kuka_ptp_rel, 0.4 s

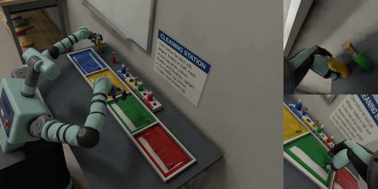R joints 157 95 -105 121 -119 86 -146, 568 -252 158, 7 0 -100, 100 -1 7, 27, tips 13 19 104, 18 59 105, 3 59 105. L joints 102 60 -46 29 73 -55 29, 842 507 56, 28 10 -95, -89 -33 -30, 57, tips 13 -4 105, 17 -74 106, 3 -74 105. Torso joints 43. Base. Camera 79 -1031 1066, 47 56 -68, 81 -59 7

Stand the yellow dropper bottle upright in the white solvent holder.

R: GRIP(27.0)
L: PTP_REL {A1 -0.98, A2 1.03, A3 -0.14, A4 2.99, A5 -0.42, A6 -0.86, A7 2.44}
L: GRIP(57.5)
